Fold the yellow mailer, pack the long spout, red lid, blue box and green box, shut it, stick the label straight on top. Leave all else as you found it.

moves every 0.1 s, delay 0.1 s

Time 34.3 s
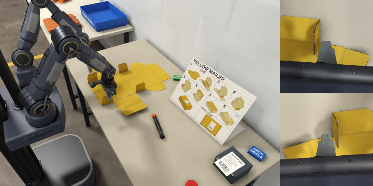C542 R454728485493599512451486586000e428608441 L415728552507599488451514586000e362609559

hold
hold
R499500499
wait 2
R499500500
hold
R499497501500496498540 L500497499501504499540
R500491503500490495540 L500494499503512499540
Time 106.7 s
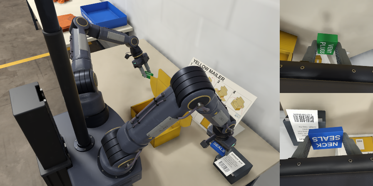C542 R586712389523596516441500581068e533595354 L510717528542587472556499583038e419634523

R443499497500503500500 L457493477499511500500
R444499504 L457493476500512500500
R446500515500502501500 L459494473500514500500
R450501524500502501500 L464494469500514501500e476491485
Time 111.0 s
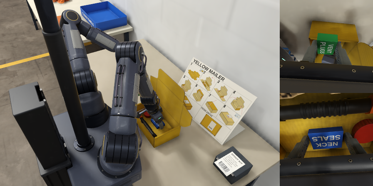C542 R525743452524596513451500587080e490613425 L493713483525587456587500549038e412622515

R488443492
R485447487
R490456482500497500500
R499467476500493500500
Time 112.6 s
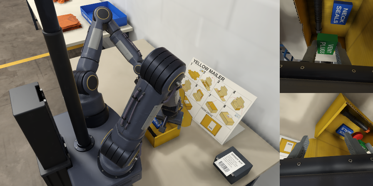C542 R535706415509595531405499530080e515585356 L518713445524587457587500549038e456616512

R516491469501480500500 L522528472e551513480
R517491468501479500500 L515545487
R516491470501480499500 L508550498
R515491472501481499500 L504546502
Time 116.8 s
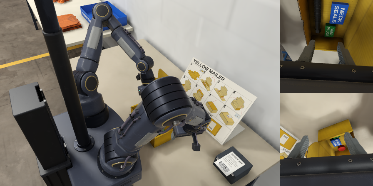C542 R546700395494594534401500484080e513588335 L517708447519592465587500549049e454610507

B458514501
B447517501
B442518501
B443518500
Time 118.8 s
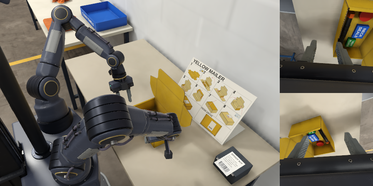C542 R520698392486589544404498473072e482593327 L483700451517594470587501550039e410610499

R550494515513490503500 L525474539505500502500
R547495515512491503500 L525477540505500502500
R547495516512491503500 L526478542504500502500
R547494517509493503500 L525480542503500502500e515512504
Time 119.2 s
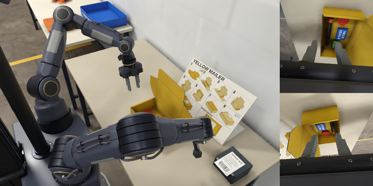C542 R543696399473578557409499458040e503610327 L495689470513596477587500549039e413611499

R547494520506496502500 L524482542503500502500e517514504
R543496529505496502500 L525484544503500501500
R535499534505496502500 L527488543504500501500
R521500525504497501500 L532498539506500503500
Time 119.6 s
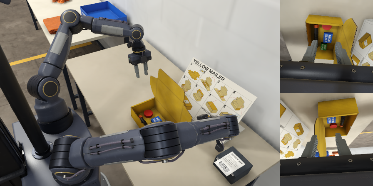C542 R560695410466572561413499451040e516626338 L506683488511597480587500549039e421617500

L533507532508500504500
R500498500 L522508519507500503500
hold
hold
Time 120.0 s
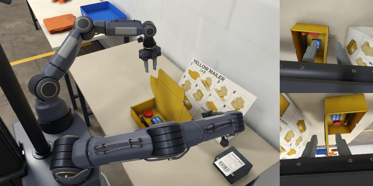C542 R562695412465571562413500451040e517629340 L515685497506599488587501549039e433623497

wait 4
L499499500
hold
hold
hold
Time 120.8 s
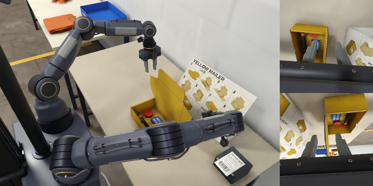C542 R562695412466571562413500451040e517629340 L515685497507599488587500549039e432622497

R495511512499500501490 L501517498499500501490
R491523523499500502500 L503533497
R487529527 L503541497499499501500
R487525522 L501534496e507518506
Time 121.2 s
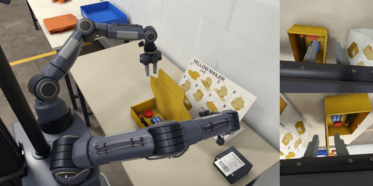C542 R560702420464571561413498451030e519632344 L516696496505599487587502550029e435627499

R491514513 L499520496500500500500
L499507498
R499499499500500500500
R499499499
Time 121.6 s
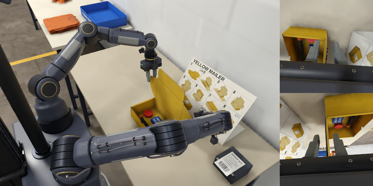C542 R558706423464571561413498451030e520634345 L516701495505599487587502550029e435630500

hold
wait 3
R499499499500500500470 L499499500500500500470
hold
hold
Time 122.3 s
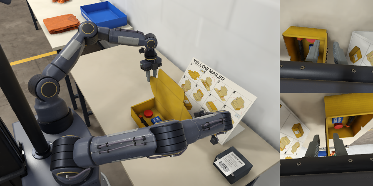C542 R558706423464571561413498451030e520634345 L516701495505599487587502550029e435630500

R499499500
hold
hold
hold
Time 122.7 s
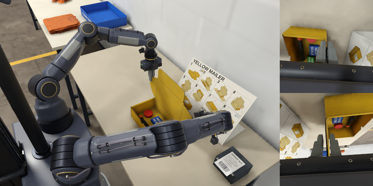C542 R558706423464571561413498451003e520634345 L516701495505599487587502550002e436630500

hold
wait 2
R498499500500501500500 L498500499500499500500
R496499499500508499500 L496500498500492500500
R494499498500515499500 L494500496500485499500
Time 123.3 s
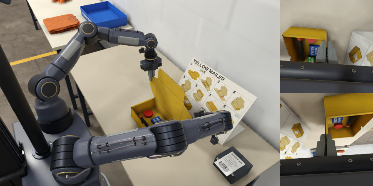C542 R558706423464571561413498451002e520634345 L516701495505599487587502550002e435630500

R491499497501519499500 L493500494501481499500
R491499498501519499500 L493500493501480499500
R491499499500519499500 L494500493500480499500
R492499500500519499500 L494500493500480499500
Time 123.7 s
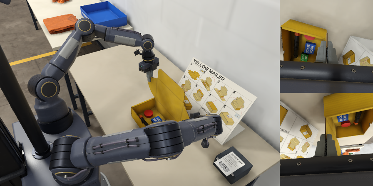C542 R555706422481571568404500473002e515625337 L514701494509599490573500569002e432625500

R491499500501520499500 L495500493500480499500
R491500501501519499500 L496500492501480499500
R491499501501519499500 L496500492500480499500
R491499502501519499500 L496500491500480499500
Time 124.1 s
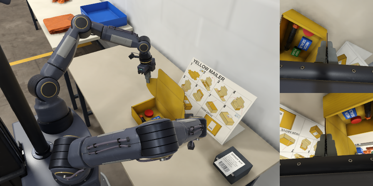C542 R552706422504570571400501504002e509616332 L512701490514599494547499588002e429619497

R491499503501519500500 L497500491500481499500e500493495
R492500503501519500500 L498500491500481499500
R492500504501519499500 L498500491500481499500
R492500504501519499500 L499500491500481499500
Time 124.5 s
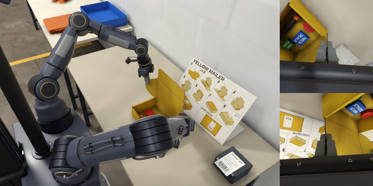C542 R549706422524569568405502532002e506613332 L511701487516599498521498598002e428615494

R492500505501518500500 L499500491500481499500
R492500506501519500500 L500500491500480499500
R493500506501518500500 L500500492500481499500
R493500506502518499500e506504514 L501501491500481498500
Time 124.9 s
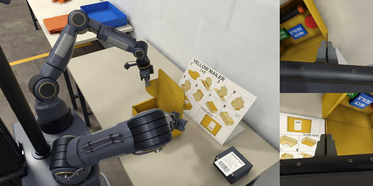C542 R546707424543568559418502557002e506611337 L511701484517598503494498600002e430611490

R493501507502518499500e509508514 L501501491500481498500
R493501506503518498500 L500502491500481497500
R493502506504518497500 L499503491500482495500
R493503507505518496500 L499503491501482494500
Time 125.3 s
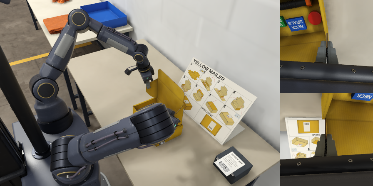C542 R544707426557566549433502574002e508613341 L511702480519598508470498595002e431608487

R493503506505517495500 L500504491501482493500e503493489
R493504506506517495500 L500504490501482492500
R493504506507517495500 L499505491501483492500
R493504505507516494500 L499505491501483491500
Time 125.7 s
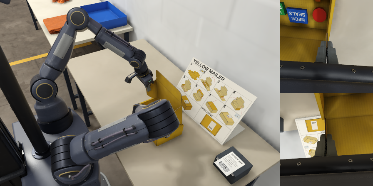C542 R541709429574557536457499590002e514622355 L512704476527595516445501583002e432604479

R493506504508513492500 L498507492502485489500
R494508502509510489500e511533526 L496509493504489487500
R495509499509504487500e510533520 L493511495507496486500
R496510496507498485500 L492512497509501487500
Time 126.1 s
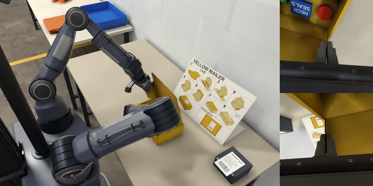C542 R539711430584546528472492596002e517631364 L511706474537589525432508573002e434600472

R497510494504494485500 L490512499510505489500e511498477
R497510494503492486500 L490512500510507491500e510505494
R498510493502491485500 L491512501511509492500e511512509
R499511493501491484500 L492513502512509492500e514517516
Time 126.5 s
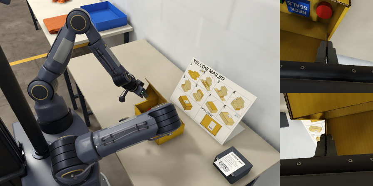C542 R537715428589526537464491593002e519641369 L508711473553577534438508578002e438598464

R500508495501494488500 L495509501509507494500
L497504500
R499501499500500499500
hold
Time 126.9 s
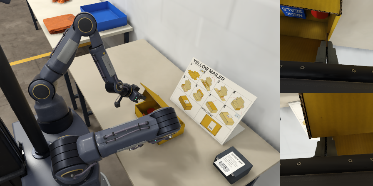C542 R537718427588511546454497589002e520648372 L506715474564568537447503585002e442604469

L500500499500500501510
hold
hold
hold
hold
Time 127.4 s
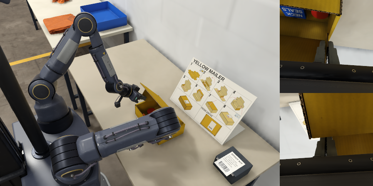C542 R537718427588510546454497589002e520648372 L506715473563568537447503585012e442604469

L499499500
hold
hold
L499499499
L489487494
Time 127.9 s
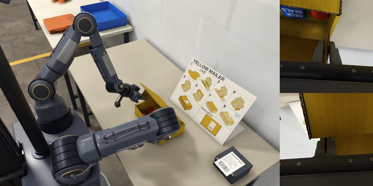C542 R537718427588510546454497589002e520648372 L506715474563568537447503585012e442604469

L477471486501501500500
L473461483502505502500
L479463485502510506500e455468484
L485464488503513509500e453470481
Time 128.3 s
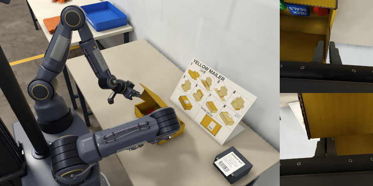C542 R537718427588510546454497589002e520648372 L497702468563570534453499588012e427592464

L487462488504515510500e450473479
L490464489503515509500e456479479
L495469491503514508500e464485483
L500472493503512507500e472493495
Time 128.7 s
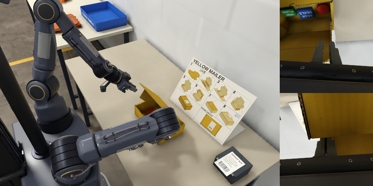C542 R537718427588510546454497589002e520648372 L494689464560576526470491595012e412584458

L507475496503511507500e482499509
L516474499502512507500e492503516
L523476501502513507500
L528489502503514508500
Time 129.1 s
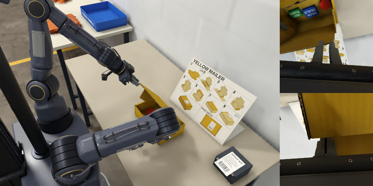C542 R537718427588510546454497589002e520648372 L500677463556581518490485598012e404583461

L529506503503516509500
L517520501504517510500
L500524496504517509500
L487526491504517509500
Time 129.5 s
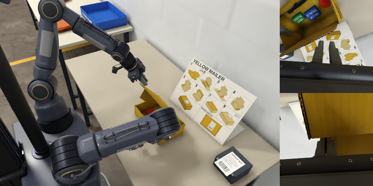C542 R537718427588510546454497589002e520648372 L507682464549587511511481598012e413587465

L483527490503517509500
L487529494504517510500
L494526497504517510500
L504506501502516511500
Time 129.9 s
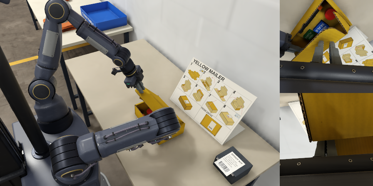C542 R537719427588510546454497589002e520649372 L503693460538593504540480589012e420591470

L512484504501516512500
L522479504501516512500
L530488502501516511500
L538501500502517511500
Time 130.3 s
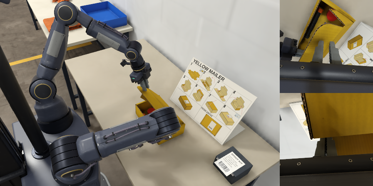C542 R537718427588511546454497589002e520648372 L511688462522598498562487578012e428598475

L542509499503517510500
L542515496503516509500
L540517494503515508500
L536525489503513507500
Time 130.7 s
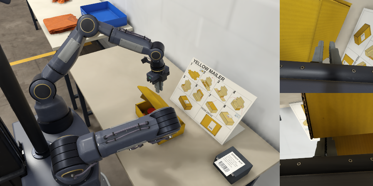C542 R537719427588511546454497589002e520648372 L529693461507600498579495561012e449613472

L533533483502510505500
L523538479501507503500
L513538478501506502500
L503524485501503501500
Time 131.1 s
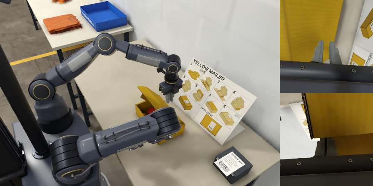C542 R537719426588511546454497589002e520648372 L539708453500600499586500551012e463629464

L500510493
hold
hold
R499498501501499499528
hold
